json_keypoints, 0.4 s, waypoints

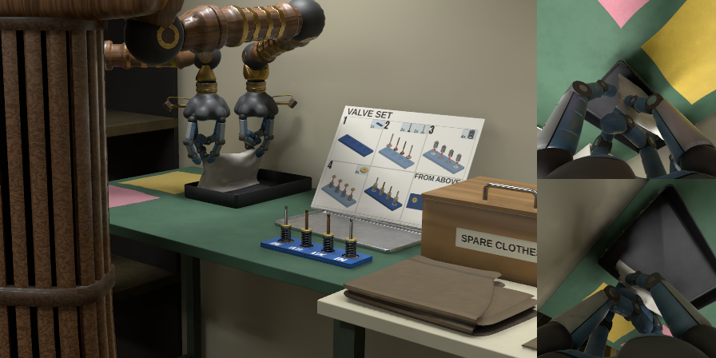R 790 -372 947, 0 0 -100, -82 57 0, 0, tips 0 35 115, 10 0 179, 0 -7 139, -9 0 178. L 621 -255 957, 0 0 -100, 57 82 0, 0, tips 0 8 178, 37 0 179, 0 -11 179, 26 0 114. Base. Camera -1744 -708 1377, 97 11 -20, 12 -99 0
{"right": {"points": [789.7, -371.7, 1066.6, 798.1, -377.9, 946.7, 781.7, -366.5, 946.6], "thumb": [0.0, 34.6, 114.5], "index": [10.1, 0.1, 178.6], "middle": [-0.3, -7.2, 139.3], "ring": [-9.2, -0.3, 177.7]}, "left": {"points": [621.5, -255.0, 1076.6, 627.1, -246.7, 956.6, 615.7, -263.1, 956.6], "thumb": [0.0, 8.4, 177.7], "index": [37.0, -0.2, 179.1], "middle": [0.4, -10.7, 178.6], "ring": [25.9, -0.1, 113.6]}, "base": [0.0, 0.0, 0.000]}

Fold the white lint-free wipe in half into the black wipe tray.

{"right": {"points": [777.3, -389.3, 1061.3, 785.7, -395.4, 941.4, 769.3, -384.1, 941.3], "thumb": [0.0, 34.5, 120.9], "index": [5.2, -0.1, 176.0], "middle": [-0.3, -13.1, 129.9], "ring": [-5.3, 0.0, 176.1]}, "left": {"points": [615.9, -262.7, 1064.2, 621.7, -254.5, 944.2, 610.3, -270.9, 944.2], "thumb": [0.0, 5.4, 176.1], "index": [37.3, -0.2, 179.2], "middle": [0.4, -2.7, 174.2], "ring": [25.6, -0.1, 113.7]}, "base": [0.0, 0.1, 0.000]}
